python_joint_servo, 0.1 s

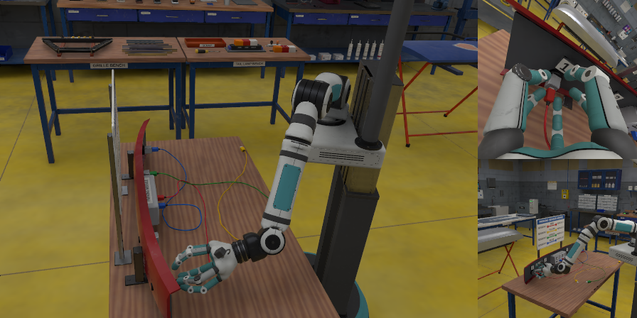R joints -72 69 76 69 -54 74, 470 658 96, 89 31 -32, 22 -93 -29, 45, tips 0 -31 146, 30 -9 147, 18 24 147, -18 25 147, -29 -9 147. Torso joints 786. Base. Camera 311 1441 910, 4 -87 -50, -99 -8 7
arm.servo_j([-1.259, 1.212, 1.329, 1.201, -0.944, 1.299])
arm.gripper.move(0.045)
arm.move_thumb(0.000, -0.031, 0.146)
arm.move_index(0.030, -0.009, 0.147)
arm.move_middle(0.018, 0.024, 0.147)
arm.move_ring(-0.018, 0.025, 0.147)
arm.move_little(-0.029, -0.009, 0.147)
torso.move(0.786)
base.move(0.000, 0.000, 0.000)

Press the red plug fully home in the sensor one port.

arm.servo_j([-1.277, 1.217, 1.347, 1.199, -0.971, 1.322])
arm.gripper.move(0.038)
arm.move_thumb(0.000, -0.027, 0.147)
arm.move_index(0.024, -0.008, 0.147)
arm.move_middle(0.015, 0.020, 0.147)
arm.move_ring(-0.015, 0.021, 0.147)
arm.move_little(-0.024, -0.008, 0.147)
